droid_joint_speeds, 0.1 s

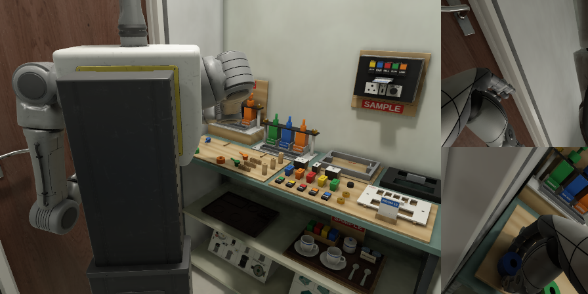R joints 60 17 -77 71 29 -90 114, 721 -48 30, 0 0 -100, 74 -67 1, 37, tips 14 25 134, 25 78 135, 7 77 135, -11 43 71. L joints -6 9 -18 136 -129 -96 -123, 204 319 441, -28 34 90, 0 -94 35, 104, tips 9 10 133, 25 -112 135, 6 -113 135, -11 -113 131. Torso joints 800. Base. Camera -701 -161 612, 92 -5 -39, -6 -100 0

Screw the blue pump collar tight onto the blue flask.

[0.00, 0.00, 0.00, 0.00, 0.00, 0.00, 0.00, 0.66, -0.004, -0.018, 0.000, 0.000, -0.013, 0.005, 0.000, 0.023, 0.002, 0.000, 0.000, 0.000, 0.00, 0.00, 0.00, 0.00, 0.00, 0.00, 0.00, 0.00, 0.000, 0.000, 0.000, 0.000, 0.000, 0.000, 0.000, 0.000, 0.000, 0.000, 0.000, 0.000, 0.000, 0.000, 0.000, 0.00]
